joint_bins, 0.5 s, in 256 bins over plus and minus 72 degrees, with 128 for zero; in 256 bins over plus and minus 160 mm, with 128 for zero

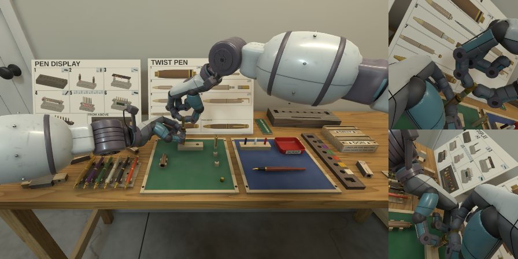R joints 131 34 -89 95 93 -53 0, 813 36 110, 6 5 -100, 49 87 7, 0, tips 25 45 132, 28 70 135, 9 56 78. L joints 123 53 -101 110 36 -16 131, 809 33 55, 8 -91 -40, -99 -13 10, 0, tips 25 -43 133, 28 -71 136, 9 -56 79. Torso joints 276. Base. Head 0 32. Camera 268 0 420, 85 0 -53, 0 -100 0

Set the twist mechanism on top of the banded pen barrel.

135 123 120 141 83 101 223 0 128 128 128 128 128 128 128 128 128 128 128 128 128 128 128 128 0 128 128 128 128 128 128 128 128 128 128 128 128 128 128 128
